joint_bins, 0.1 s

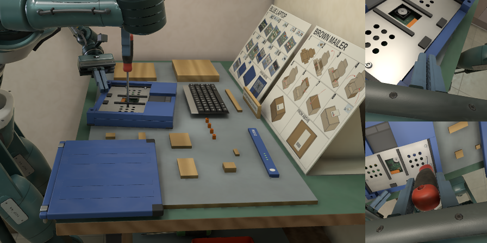R joints 94 35 -77 125 -79 101 -71, 329 -95 217, 1 0 -100, -31 -95 0, 33. L joints 64 75 -106 134 -85 16 -48, 283 107 49, 14 -82 -56, -99 -16 0, 3. Torso joints 407. Base. Camera 151 -1304 506, 25 90 -37, 97 -25 3

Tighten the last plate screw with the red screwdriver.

127 128 128 128 127 127 123 42 127 127 128 127 128 127 127 15 129 128 128 128
